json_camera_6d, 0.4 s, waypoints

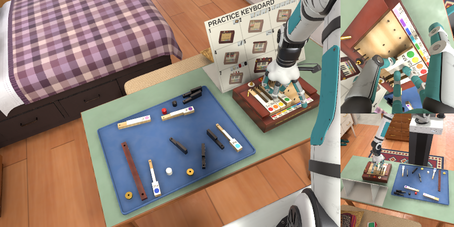R 395 -84 951, 17 56 81, -90 43 -11, 25, tips 0 -20 147, 99 -32 140, 12 17 147, -12 16 147, -99 -33 139. Base. Camera 826, -13 -63 -77
{"arm": {"position": [0.395, -0.084, 0.951], "rotation": [0.412, 0.709, -0.572, -0.896, 0.430, -0.113], "gripper": 0.025, "thumb": [0.000, -0.020, 0.147], "index": [0.099, -0.032, 0.140], "middle": [0.012, 0.017, 0.147], "ring": [-0.012, 0.016, 0.147], "little": [-0.099, -0.033, 0.139]}, "base": [0.000, 0.000, 0.000]}

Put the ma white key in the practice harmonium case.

{"arm": {"position": [0.395, -0.084, 0.949], "rotation": [0.408, 0.695, -0.592, -0.902, 0.408, -0.142], "gripper": 0.028, "thumb": [0.000, -0.023, 0.147], "index": [0.113, -0.037, 0.130], "middle": [0.014, 0.020, 0.147], "ring": [-0.014, 0.019, 0.147], "little": [-0.112, -0.036, 0.129]}, "base": [0.000, 0.000, 0.000]}
